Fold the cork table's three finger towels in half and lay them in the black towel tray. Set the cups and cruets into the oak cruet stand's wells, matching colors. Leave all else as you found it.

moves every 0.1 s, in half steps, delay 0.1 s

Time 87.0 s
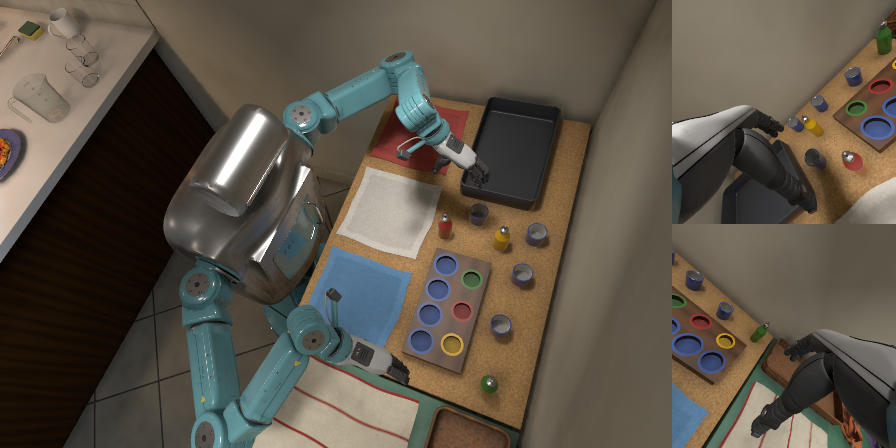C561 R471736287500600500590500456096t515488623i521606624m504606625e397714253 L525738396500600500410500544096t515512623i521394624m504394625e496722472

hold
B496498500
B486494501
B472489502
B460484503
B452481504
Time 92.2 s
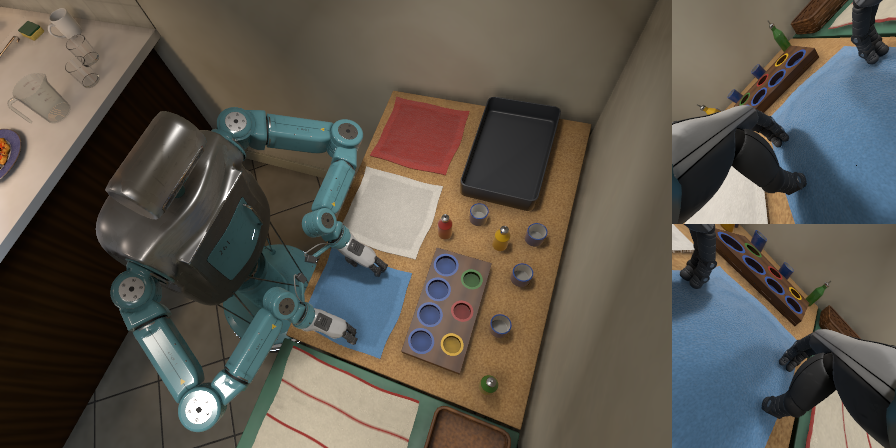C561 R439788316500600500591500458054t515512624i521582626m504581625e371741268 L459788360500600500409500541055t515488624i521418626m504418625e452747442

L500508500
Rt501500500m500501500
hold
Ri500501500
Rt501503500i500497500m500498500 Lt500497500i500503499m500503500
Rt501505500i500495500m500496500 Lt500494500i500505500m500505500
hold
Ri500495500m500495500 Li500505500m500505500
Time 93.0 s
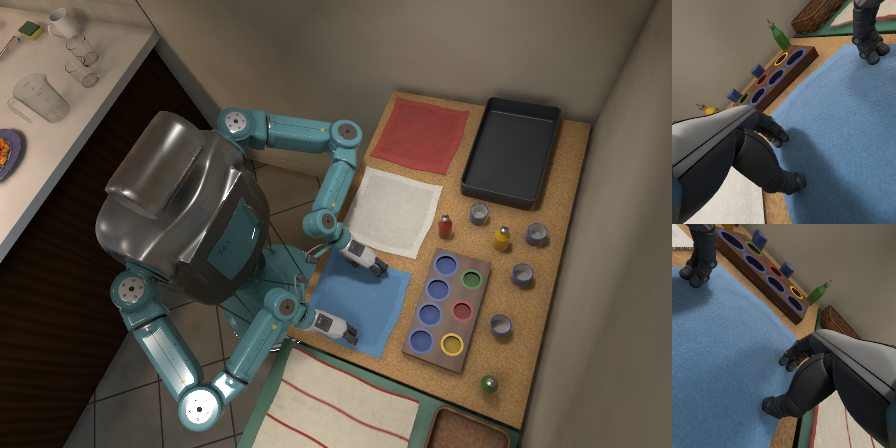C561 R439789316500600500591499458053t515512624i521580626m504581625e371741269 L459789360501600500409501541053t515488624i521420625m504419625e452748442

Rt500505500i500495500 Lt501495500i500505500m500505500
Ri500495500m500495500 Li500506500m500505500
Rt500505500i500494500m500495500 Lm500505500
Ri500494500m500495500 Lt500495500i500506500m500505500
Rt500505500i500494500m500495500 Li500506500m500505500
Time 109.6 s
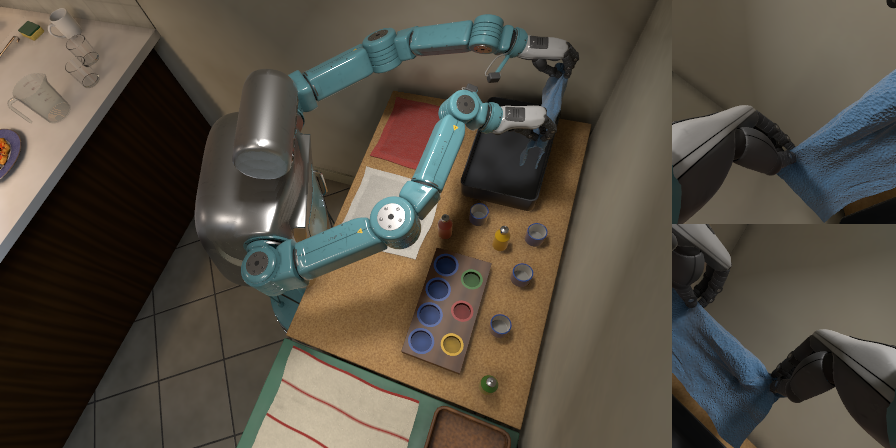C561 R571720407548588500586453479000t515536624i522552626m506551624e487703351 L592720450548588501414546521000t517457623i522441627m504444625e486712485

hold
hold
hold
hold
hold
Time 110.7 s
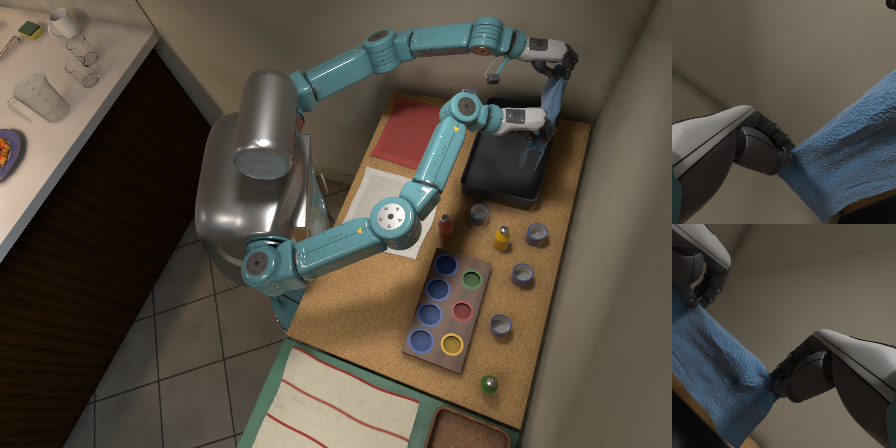C561 R572723407547588501586454479000t515536624i522552626m506551624e487702351 L592722450548588501414546521000t517457623i522441627m504444625e486713486

R503526505500498500500e502512501 L502526507
R505532507e502516501 L502532507500498500500
R505532504 L502534507
R503534505500498500500 L502536507500498500500
R503534505 L502534507
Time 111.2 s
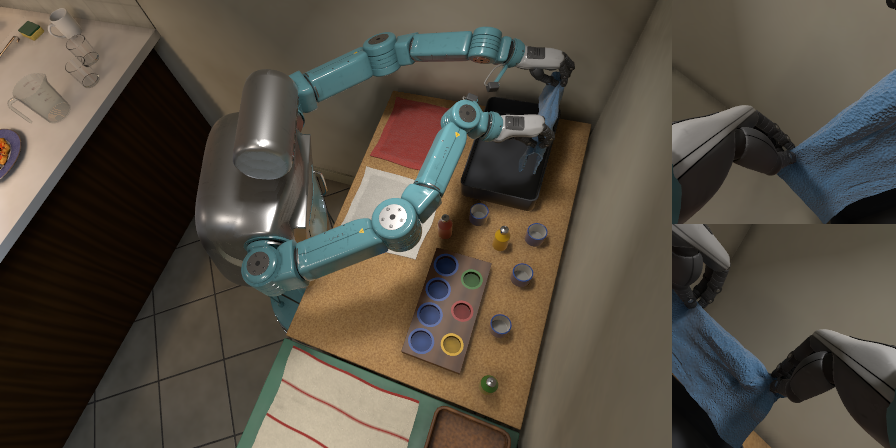C561 R573730408547588502586454480000t515536624i522552626m506551624e487706351 L592730452548588501414547519000t517457623i522441627m504444625e486717487

R503534503 L500534506
R503532503 L503534505
R503534503498498499500 L503534505500498500500
R503534503 L502534504
R502534501 L500532503
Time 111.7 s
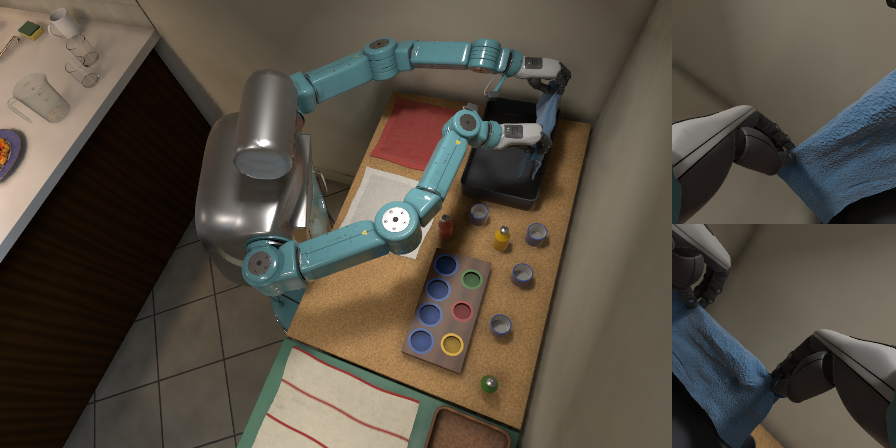C561 R574740409548588502587453482000t515536624i522552626m506551624e488711352 L593740453548588502413547518000t517457623i522442627m504443625e485722488

R502532501 L502534501
R504532498 L504534501
R505534497501500498500 L507534498500500497500
R510532495 L511532496
R514532493500500497500 L515532494500500497500
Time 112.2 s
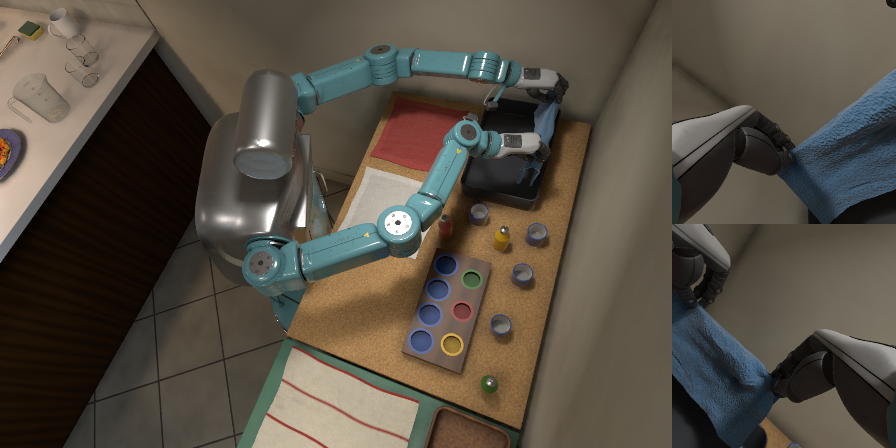C561 R575749409548588502586453482000t515536624i522552626m506551624e488716352 L594749453549587502414548518000t517457623i522441627m504443625e484727488

R518532491 L516532493
R516534493500500497500 L516532493500500497500
R514530493 L514532493
R510530495500500497500 L510532498500500497500
R501530498498500499500 L503530500
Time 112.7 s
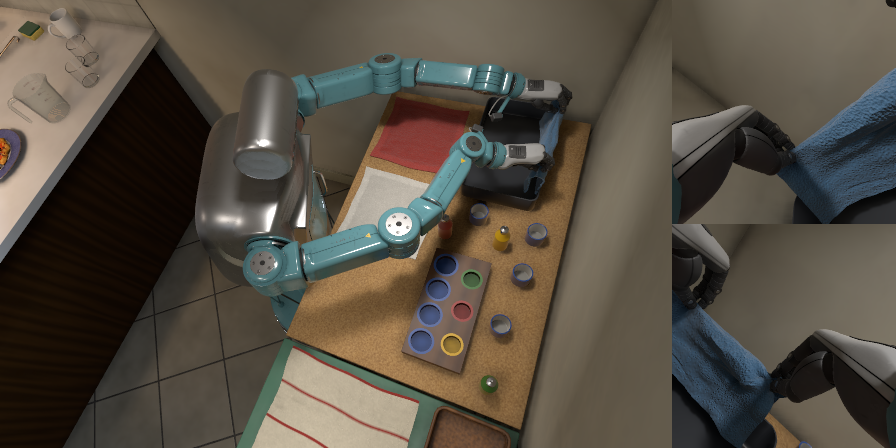C561 R579757408550587502585451482000t515537624i522552626m506551624e487722354 L598757451550586501415549518000t517457623i522441627m504443625e486731483

R493532502499500502500 L495530503500500503500e496506505
R486528504500500506500 L486528507500500506500e492504512
R481526507502500507500 L481526510500498506500
R477524509501500508500 L478524510502498507500
R477522509501498511500 L477522512502500510500
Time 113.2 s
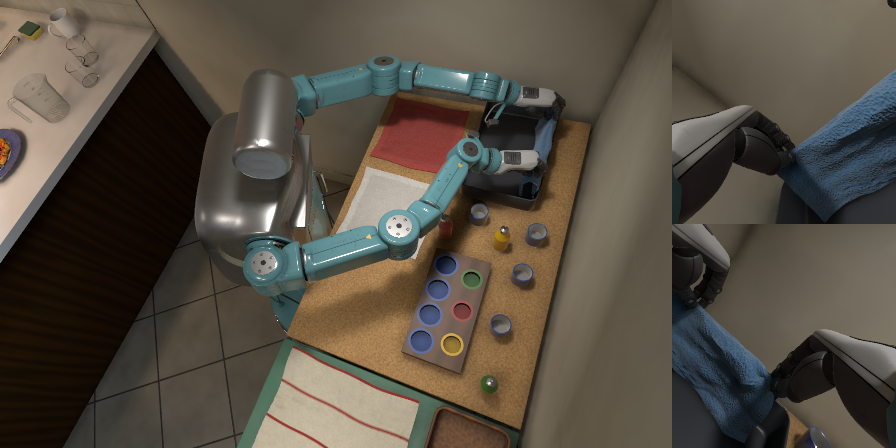C561 R576765409547588502587454481000t515536624i522552626m506551624e486725355 L595765453548588502413546518000t517457623i522442627m504443625e485734484

R477518509502498513500 L475520511501500514500
R475518511502498513500 L474518512503498515500
R474518512501498514500 L476516513503498515500
R474518512501498514500 L474518512503498515500
R475518511501498514500 L474518512502498513500
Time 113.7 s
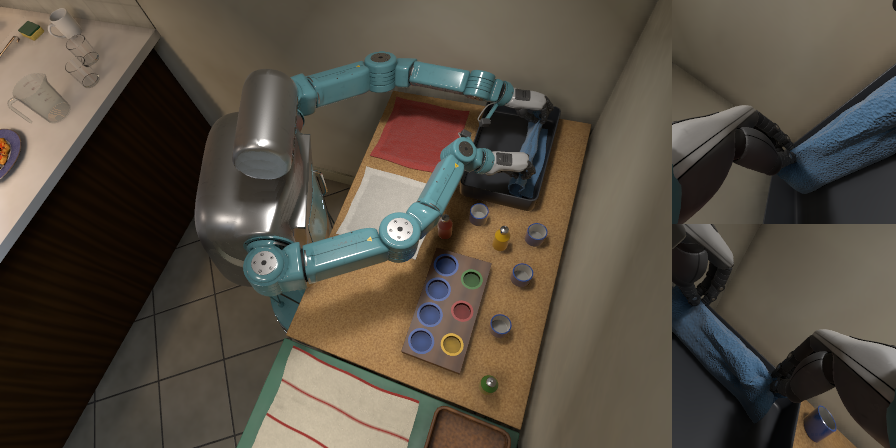C561 R569771412536593505592465482000t515536624i522552626m506551624e486727354 L588771456536593504408535518000t517457623i522442626m504444625e482734488

R477520509502498513500 L475520511502498513500
R475520511502500513500 L477520512502500513500
R477520509501500511500e500498503 L477520512502500513500
R475520511501498511500 L474520512502498513500
R475518511502498513500 L474520512502498513500
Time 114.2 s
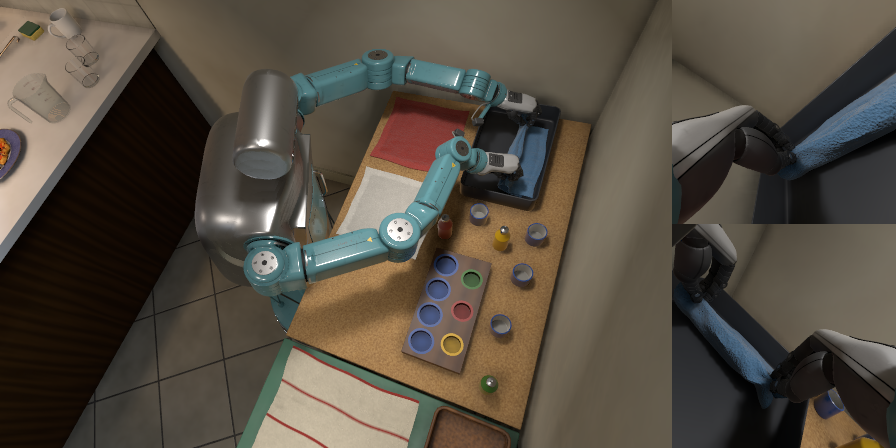C561 R562776415526596506595476483000t515536625i522551626m506551624e486728354 L581776459526596507405524518000t517457623i522442626m504444625e480735492

R475518511502498513500 L477518512502498513500
R475518511501498511500 L477518512501498511500
R475520511501500511500 L474518512501500511500
R475518511501500511500 L474518512501500511500
R478516510501498511500 L477516512501498511500
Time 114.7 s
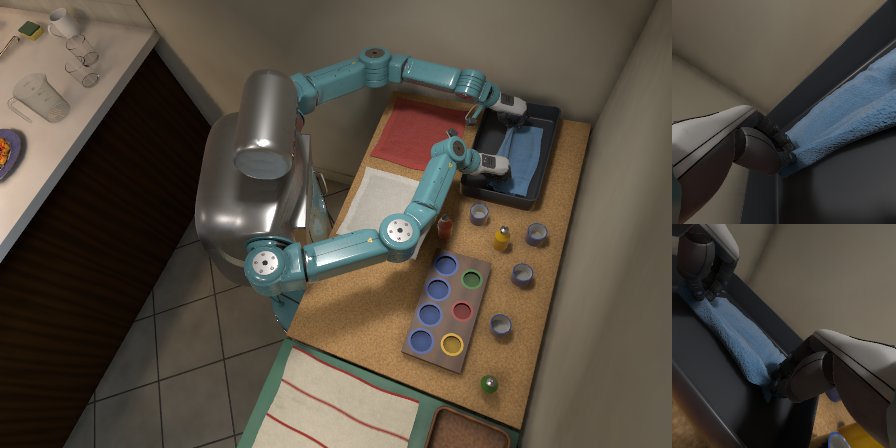C561 R555781418515599509598487483000t515536625i522551626m506551624e486730355 L574781462515599508402514517000t517458623i522442626m504444625e478736495

R479514509501498508500 L481516510502498510500t503467482e496494507
R484512507502500507500 L484514507502500507500
R485510506500500506500 L486508507500500506500
R489508504500498506500 L489508507500500506500
R493506505 L493506505m501510495
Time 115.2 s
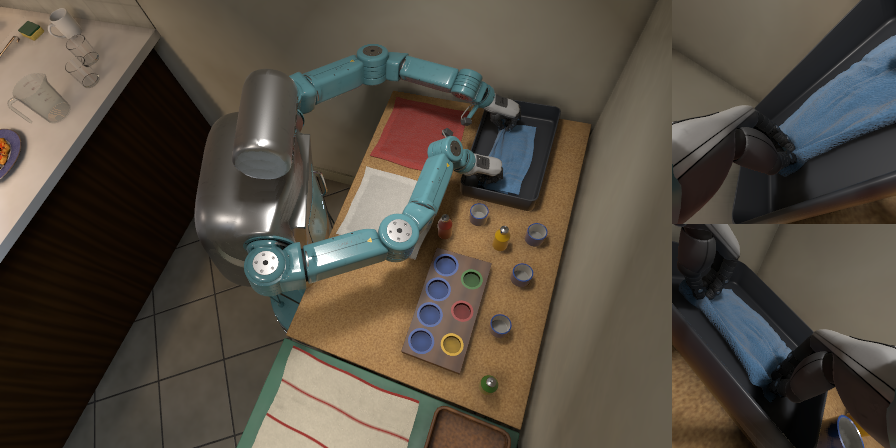C561 R550785420508599510598494484000t515536625i522551626m506551624e485732356 L569785464508599509401507516000t517458624i522442626m504444624e477735498

hold
L499502502502500501500
hold
hold
R496500502499500502500 L499502502
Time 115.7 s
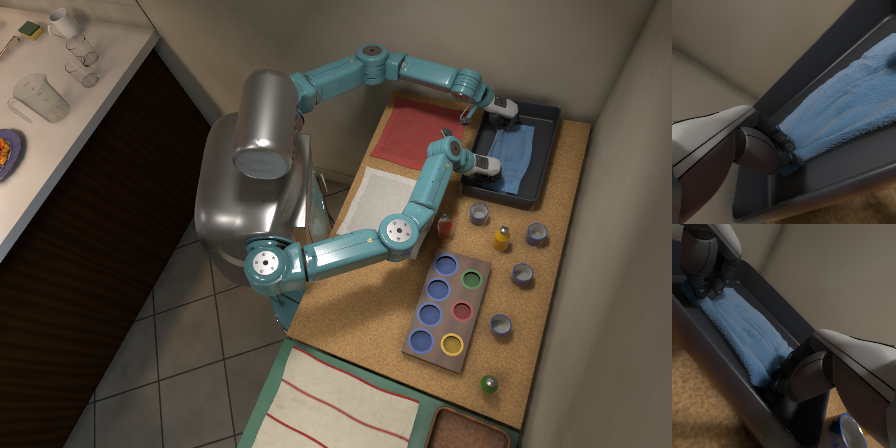C561 R549785421507599510599495484000t515536625i522551626m506551624e485732356 L568785465507599510401505516000t517458624i522442626m505445624e476735498

R492500504500500503500 L496502502500500503500
R489502504500500503500 L493502505
R489502504500500503500 L493500505502498504500
R489502504499500504500 L493502505
R492502504 L495502503500500503500
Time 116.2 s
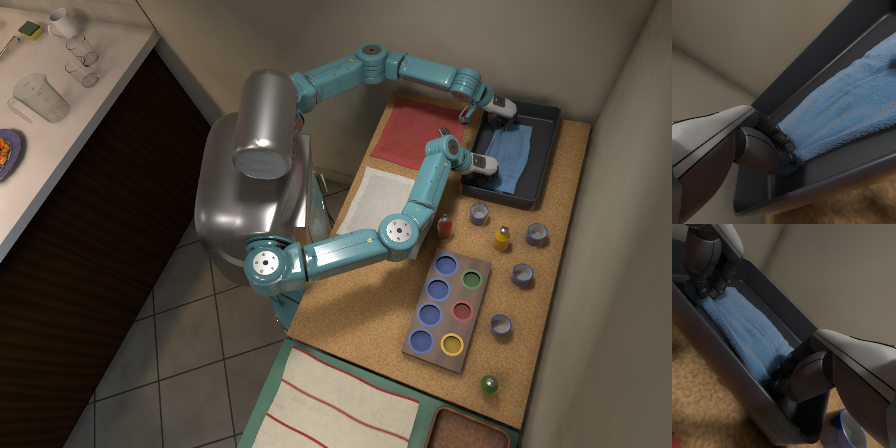C561 R547785422505599510599497484000t515536625i522551626m506551624e485732356 L567785465505599510401503515000t517458624i522442626m505445624e476735498

R496502502500500503500 L496502505
hold
hold
hold
R501498498500500497500 L503498500
R505494497 L507496498500500497500
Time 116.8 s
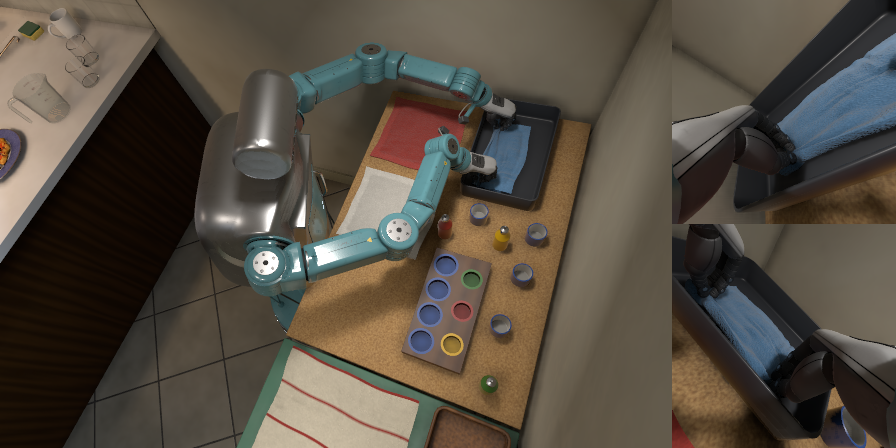C561 R546785422503599510599498484000t515536625i522551626m506551624e485732356 L566785466504599510401502515000t517458624i522442626m505445624e476735499

R511490493498500496500 L511490496500500494500
R514486493498500493500 L512486495498500493500
R518482491499500492500 L515482494499502492500
R520478488499500489500 L519478493499502489500
R523476488498502487500 L521474491498500487500
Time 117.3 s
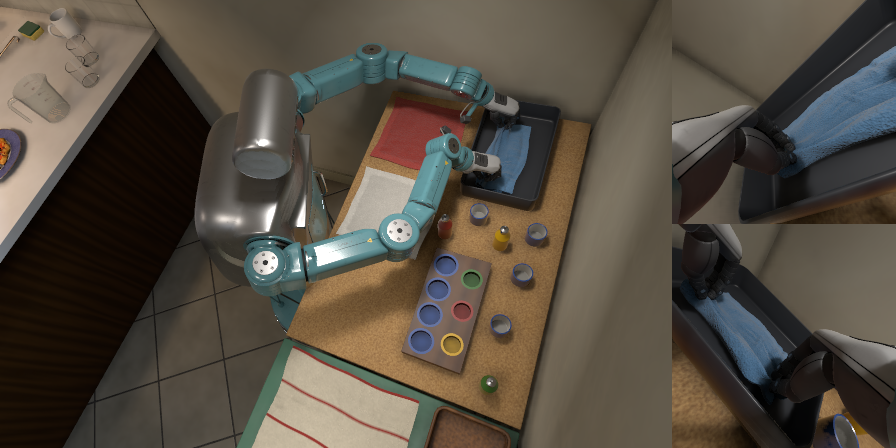C561 R549782421509599509598492484000t515536625i522551626m506551624e485731355 L569782464509599509402508516000t517458624i522442626m505445624e476735498

R523472488498502487500 L522472490498500487500
R525470489498500487500 L525470489499502486500
R526468488498500487500 L525468489499502486500
R524468487498502487500e505480494 L522468490498502487500
R523468488498502487500 L522468490499502489500i497527486
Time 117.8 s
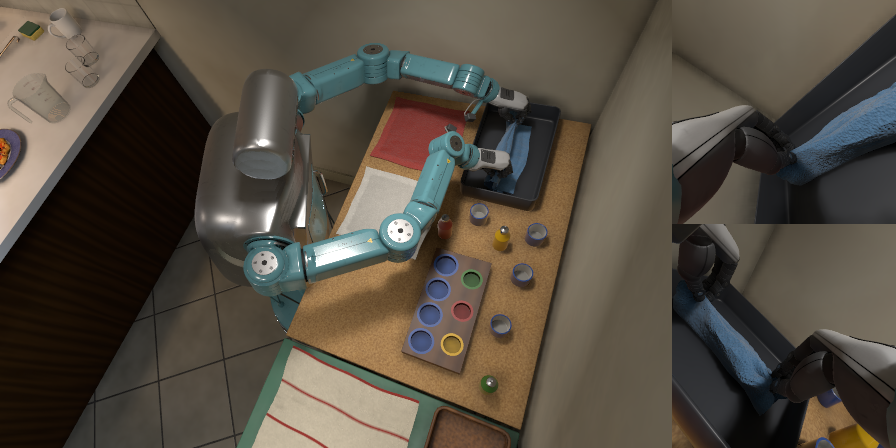C561 R556774417521598507597481483000t515536625i522551626m506551624e486728354 L576774461521597507404520517000t517457624i522442626m505444625e478734497

R522466490499502489500 L521466491499500489500
R519466490499502489500 L521466491498500487500
R518464491499500489500 L519466493499502489500
R518464491498500487500 L519464493499502489500
R521464491498502487500 L519464493499500489500
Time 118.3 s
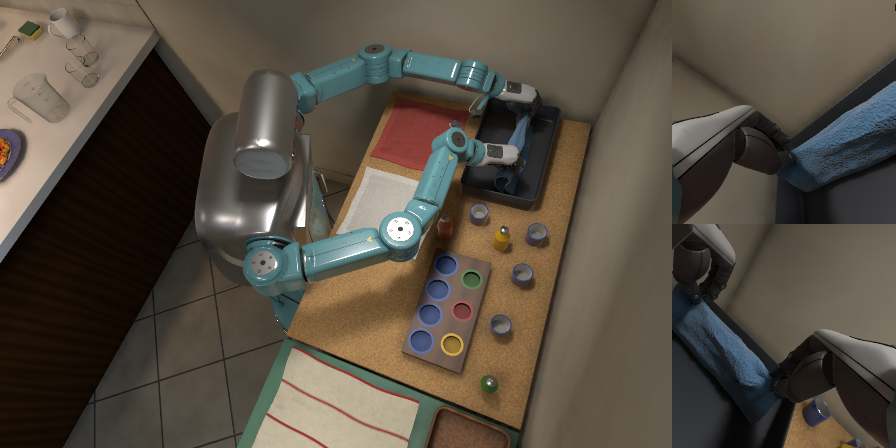C561 R562765415531595506594470482000t515536625i522551626m506551624e487724352 L581765459531595505406530518000t516457623i522442626m505444625e479732495

R521466491498502490500 L519466493499500489500e508486494
R521466491498500490500 L522466492499502489500
R519466490499500489500 L522466492496502489500i497528486
R522468490499502489500 L521468491498500487500
R522470490498502487500 L523470491499500489500
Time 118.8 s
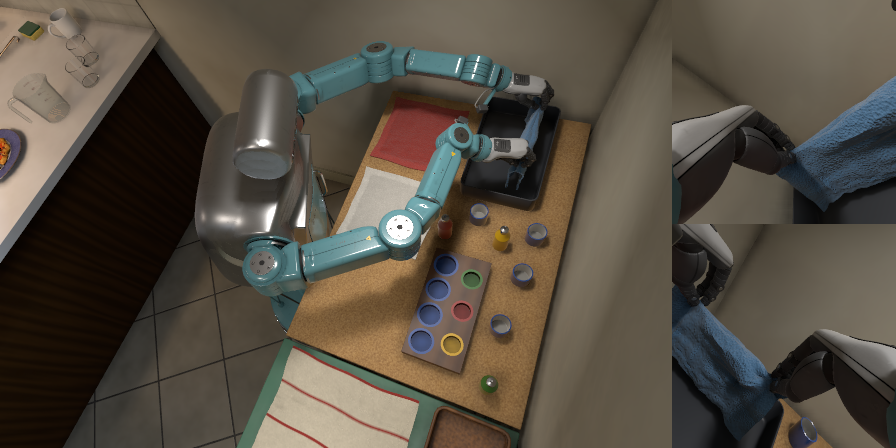C561 R568755412541591503590460482000t515536625i522551626m506551624e488720352 L587755456541591503410540518000t517457623i522442626m505444625e481729493

R525470489498500487500e501484498 L526472491499502489500
R526470488499500486500e501484498 L526470488499502486500
R527470486499502486500 L527470489499500486500
R529472485499502486500 L529472488497502485500
R530480486498502487500 L532480487497502485500m500511494
